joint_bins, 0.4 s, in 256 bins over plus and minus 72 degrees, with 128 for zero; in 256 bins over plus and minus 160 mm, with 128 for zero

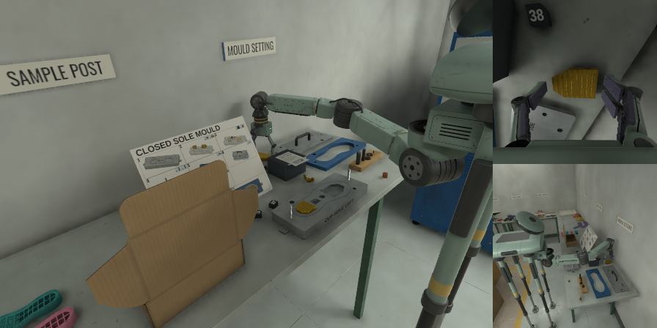R joints 27 99 -88 58 -83 97 -79, 880 33 35, 0 0 -100, 93 36 0, 94. Torso joints 560. Base. Camera 29 760 531, 72 -53 -44, -62 -78 -9

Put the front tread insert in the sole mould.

128 127 127 129 127 127 128 199 128 128 128 128
